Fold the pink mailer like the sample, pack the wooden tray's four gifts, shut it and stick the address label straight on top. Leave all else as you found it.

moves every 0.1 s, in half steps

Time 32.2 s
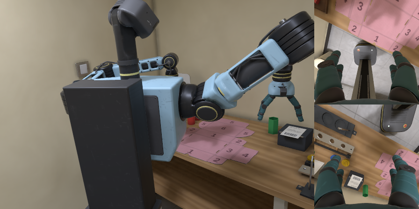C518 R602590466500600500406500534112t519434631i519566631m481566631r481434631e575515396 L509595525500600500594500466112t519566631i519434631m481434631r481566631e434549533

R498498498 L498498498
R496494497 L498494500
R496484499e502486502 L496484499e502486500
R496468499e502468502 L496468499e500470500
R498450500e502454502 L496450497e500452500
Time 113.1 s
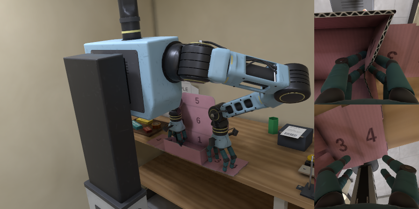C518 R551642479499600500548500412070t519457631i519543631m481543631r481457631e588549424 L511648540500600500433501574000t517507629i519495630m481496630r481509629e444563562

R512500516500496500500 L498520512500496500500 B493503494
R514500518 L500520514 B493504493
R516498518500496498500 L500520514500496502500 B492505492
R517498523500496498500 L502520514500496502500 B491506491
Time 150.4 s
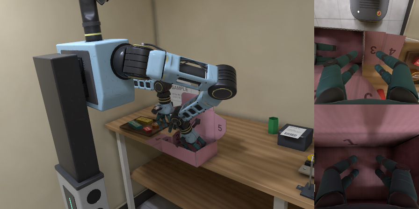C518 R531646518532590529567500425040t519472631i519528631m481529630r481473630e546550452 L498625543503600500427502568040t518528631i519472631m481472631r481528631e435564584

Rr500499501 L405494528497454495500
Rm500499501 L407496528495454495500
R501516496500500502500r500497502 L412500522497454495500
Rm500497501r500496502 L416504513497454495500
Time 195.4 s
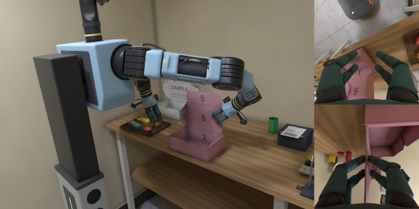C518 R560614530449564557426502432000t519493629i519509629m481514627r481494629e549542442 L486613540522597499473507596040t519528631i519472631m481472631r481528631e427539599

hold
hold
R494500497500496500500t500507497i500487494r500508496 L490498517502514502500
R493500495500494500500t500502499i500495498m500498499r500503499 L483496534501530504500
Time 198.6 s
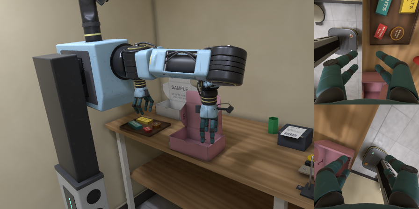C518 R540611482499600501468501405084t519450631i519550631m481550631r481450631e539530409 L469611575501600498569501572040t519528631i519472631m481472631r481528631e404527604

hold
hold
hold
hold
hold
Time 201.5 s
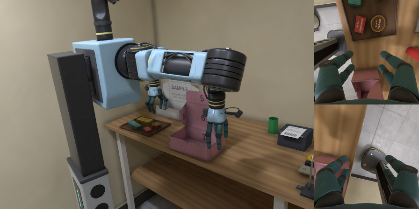C518 R546611469500600500453500412084t519450631i519550631m481550631r481450631e534530398 L486614586500600498578501562060t519539631i519462631m481462631r481538631e423528613

L439532619502490500500
L440532617502492500500
L440530615504492501500
L442530615504492501500
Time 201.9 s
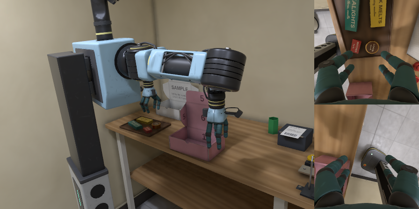C518 R546611469500600500453500412084t519450631i519550631m481550631r481450631e535530398 L477620606500600498575501566061t519539631i519462631m481462631r481538631e409530612

L440530615504490501500e461500493
L439532621502490500500
L439532621502490500500
L448526604502492500500
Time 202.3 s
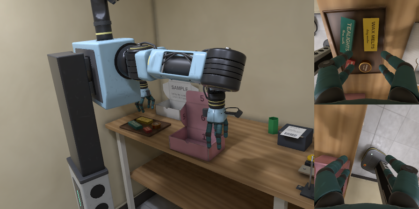C518 R546611469500600500453500412084t519450631i519550631m481550631r481450631e535530398 L467625626500600499571501570061t519539631i519462631m481462631r481538631e403530611

L459520577504494501500
L476510545
L487504520502498500500
hold
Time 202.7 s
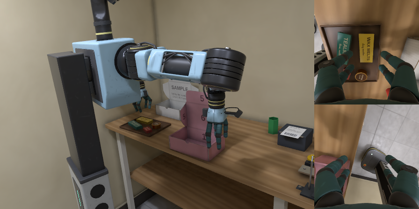C518 R546611469500600500453500412084t519450631i519550631m481550631r481450631e535530398 L463627634500600500570500572061t519539631i519462631m481462631r481538631e402531611

hold
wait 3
L501498496
L503498496
hold
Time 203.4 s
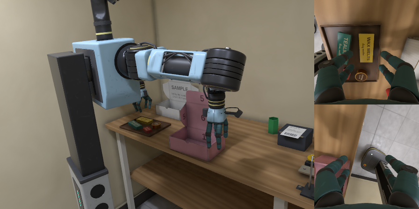C518 R546611469500600500453500412084t519450631i519550631m481550631r481450631e535530398 L463627634500600500569500572061t519539631i519462631m481462631r481538631e402531611

hold
L498498498
hold
hold
L497528495t500499500
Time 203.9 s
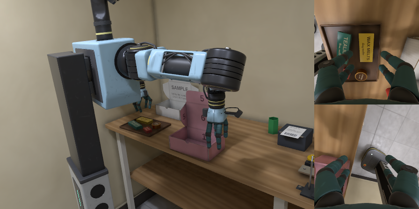C518 R546611469500600500453500412084t519450631i519550631m481550631r481450631e535530398 L463627633500600500569500572061t519539631i519462631m481462631r481538631e402531611

L495556493
L493582493
L495586495
L496574497
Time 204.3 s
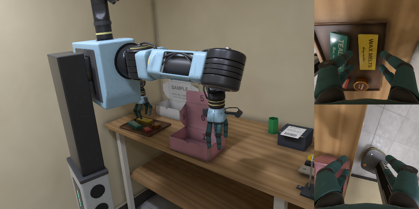C518 R546611469500600500453500412084t519450631i519550631m481550631r481450631e535530398 L463640633500600499569501572060t519538631i519462631m481462631r481538631e408534612

L500558500
L498538498
L495524495
hold
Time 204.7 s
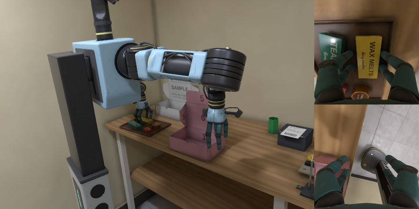C518 R546611469500600500453500412084t519450631i519550631m481550631r481450631e535530398 L462647632500600500569500572060t519538631i519462631m481462631r481538631e412537612

L495504495
hold
hold
hold
Lt500495500i500505500m500505500r500495500
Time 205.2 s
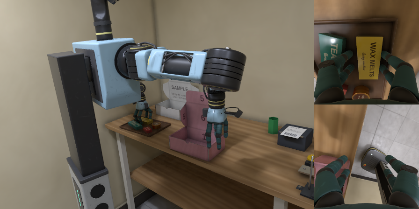C518 R546611469500600500453500412084t519450631i519550631m481550631r481450631e535530398 L462647632500600500569500572060t519538631i519462631m481462631r481538631e412537612

hold
Lt500495500i500505500m500505500r500495500
Lt500495500i500505500m500505500r500495500
Lt500495500i500505500m500505500r500495500
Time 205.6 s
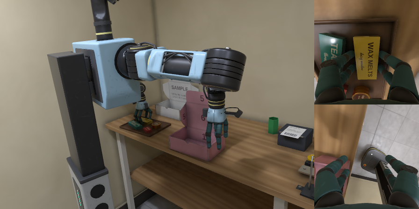C518 R546611469500600500453500412084t519450631i519550631m481550631r481450631e535530398 L462647632500600500569500572050t519532631i519467631m481467631r481533631e412537612

Lt500495500i500505500m500505500r500495500
Lt500499500i500501500m500501500r500499500
Lt500496499i500507499m500506499r500494499
Lt500493498i500512498m500512498r500489498
Lt500491498i500515497m500515497r500486497
L500494500m500514497
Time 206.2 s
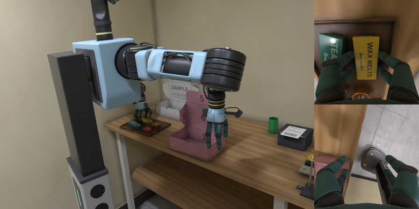C518 R546611469500600500453500412084t519450631i519550631m481550631r481450631e535530398 L462647632500600500569500572045t519530631i519469631m481469631r481531631e412537612

L500474502
L499448504
L501422496
L501410480
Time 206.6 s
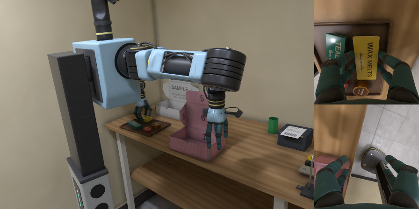C518 R546611469500600499453500412084t519450631i519550631m481550631r481450631e535530398 L462640633500600500569500572045t519530631i519469631m481470631r481531631e408535612

L508422441
L515444401
L523462374
L526472364500498500500
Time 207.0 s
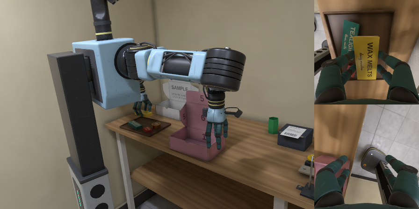C518 R546611469500600499453500412084t519450631i519550631m481550631r481450631e535530398 L464630620500600500569500572045t519530631i519469631m481470631r481531631e401532610

L530476365
L534482367
L538488368e559502514
L542494370
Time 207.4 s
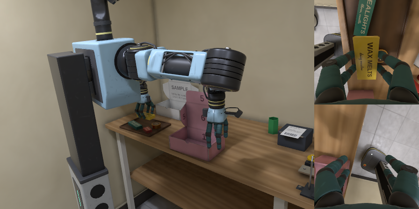C518 R546611469500600499453500412084t519450631i519550631m481550631r481450631e535530398 L470627598500600501569499573045t519530631i519469631m481470631r481531631e405533611

L546496371
L545500373
L545500373498500500500
L543500373
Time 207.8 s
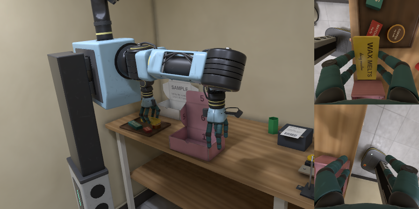C518 R546611469500600499453500412084t519450631i519550631m481550631r481450631e535530398 L478626577500600501569499573045t519530631i519469631m481470631r481531631e421535613

L544498371
L544498371498498500500e623526474
L549498373
L559498381
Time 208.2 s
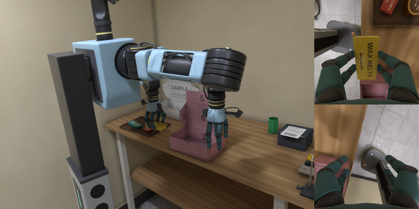C518 R546611469500600499453500412084t519450631i519550631m481550631r481450631e535530398 L485626556500600501568500573045t519530631i519469631m481470631r481531631e441540609

L574498389
L586498399
L594498404
L597498406
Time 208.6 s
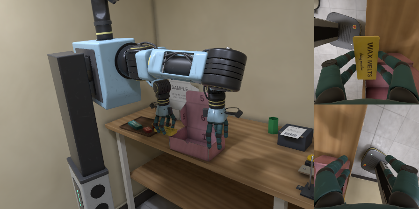C518 R546611469500600499453500412084t519450631i519550631m481550631r481450631e535530398 L499626539499600501568500573045t519530631i519469631m481470631r481531631e460545599

L604498417
L612500434
L624502466
L630506497
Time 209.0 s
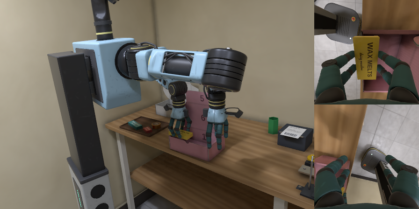C518 R546611469500600500453500412084t519450631i519550631m481550631r481450631e535530398 L517627527499600500568500573045t519530631i519469631m481470631r481531631e473548584

L615506516e538502443
L592504521e529498453
L556502516
hold
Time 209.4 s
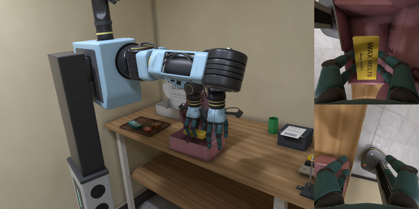C518 R546611469500600500453500412084t519450631i519550631m481550631r481450631e535530398 L534628528499600500568501573045t519530631i519469631m481470631r481531631e479548575

hold
hold
L499498504
hold
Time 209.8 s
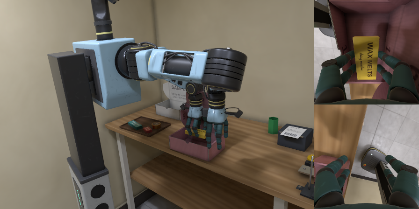C518 R546611469500600500453500412084t519450631i519550631m481550631r481450631e535530398 L535628529500600500568500573045t519530631i519469631m481470631r481531631e479548575

hold
L498518502
L498538502
L496562501
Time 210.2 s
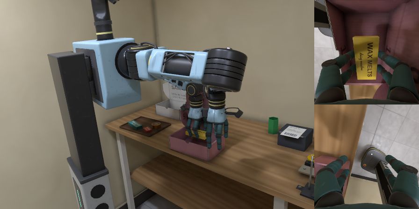C518 R546611469500600500453500412084t519450631i519550631m481550631r481450631e535530398 L535630529500600500568500573045t519530631i519469631m481470631r481531631e479550574

L496574499
L496576499
L496570499500502498500
L496552501
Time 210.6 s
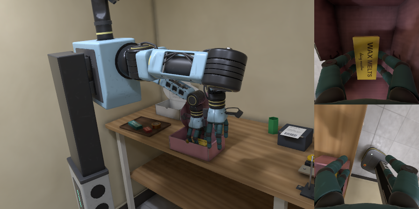C518 R546611469500600500453500412084t519450631i519550631m481550631r481450631e535530398 L535643529500600500568500573045t519530631i519469631m481470631r481531631e478556569

L496534501
L498516502
hold
L498500500
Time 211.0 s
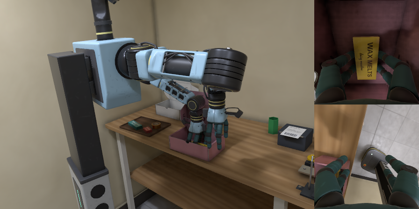C518 R546611469500600500453500412084t519450631i519550631m481550631r481450631e535530398 L535647529500600500569500573045t519530631i519469631m481470631r481531631e478558568

hold
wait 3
L496498501
L495498503
hold
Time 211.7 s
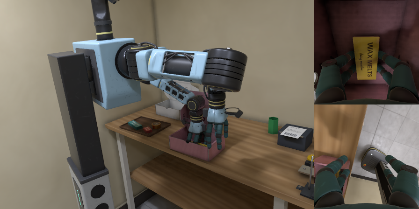C518 R546611469500600500453500412084t519450631i519550631m481550631r481450631e535530398 L535647529500600500569500573045t519530631i519469631m481470631r481531631e478558568

L496498501
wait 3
Lt500496499i500507499m500507499r500494499
Lt500499500i500499500m500499500r500499500
Lt500502500i500498500m500498500r500502500
Lt500504500i500496500m500496500r500504500
Lt500509500i500492500m500492500r500509500
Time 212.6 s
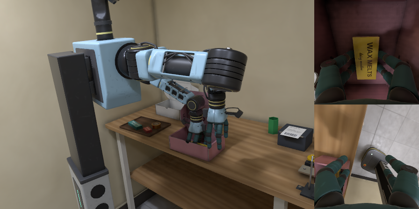C518 R546611469500600500453500412084t519450631i519550631m481550631r481450631e535530398 L535647529500600500569500573050t519532631i519466631m481467631r481533631e478558568

Lt500509500
Lt500505500i500496500m500495500r500505500
hold
L498484502
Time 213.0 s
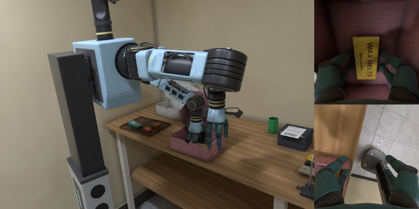C518 R546611469500600500453500412084t519450631i519550631m481550631r481450631e535530398 L535647529500600500569500573063t519540631i519460631m481461631r481539631e478558568

L498458500
L500426502e508460529
L502398502e509446536
L498394502e507444535
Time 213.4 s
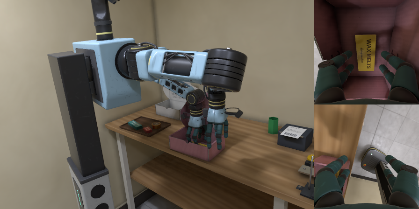C518 R546611469500600500453500412084t519450631i519550631m481550631r481450631e535530398 L535638529501600500569499573063t519540631i519460631m481461631r481539631e479553572

L486410498
L455438492
L415468484500500502500
L381486484
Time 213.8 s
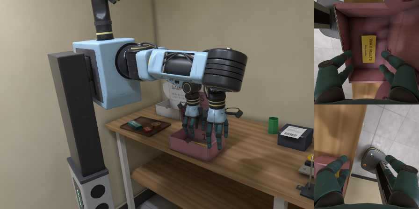C518 R546611469500600500453500412084t519450631i519550631m481550631r481450631e535530398 L530626528501600500569499573063t519540631i519460631m481461631r481540631e477547579

L361492495
L362494522500502502500e446488571
L375496556e430480583
L388498584500504502500
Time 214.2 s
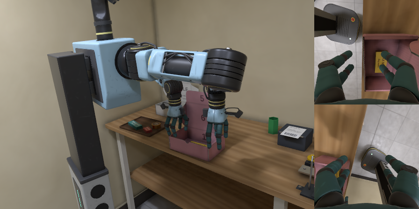C518 R546611469500600500453500412084t519450631i519550631m481550631r481450631e535530398 L509624530501600500569499572063t519540631i519460631m481461631r481540631e469545591

L394500595500504502500
L398498597500506502500
L400500599499506504500
L405500604500508502500
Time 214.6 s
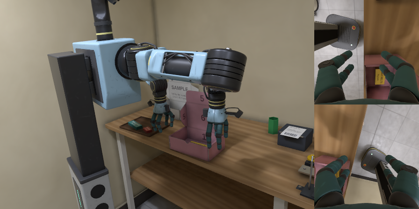C518 R546611469500600500453500412084t519450631i519550631m481550631r481450631e534530398 L492624546501600500571499570063t519540631i519460631m481461631r481540631e451541605

L413500609500508502500
L418500612500508502500
L424500617502508502500
L426500617502510502500e365470512
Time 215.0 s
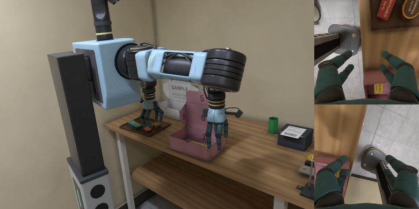C518 R546611469500600500453500412084t519450631i519550631m481550631r481450631e534530398 L479624564500600499574500567063t519540631i519460631m481461631r481540631e428537612

L426500617502510500500e365470500
L426500617502510500500
L426500615502510500500
L426500615502510500500
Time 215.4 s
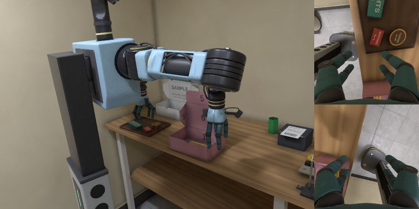C518 R546611469500600500453500412084t519450631i519550631m481550631r481450631e535530398 L467624584501600500578500563063t519540631i519460631m481461631r481540631e405532611

L426502615502510502500
L427506619502512500500
L427510623502514502500
L432512616502514500500
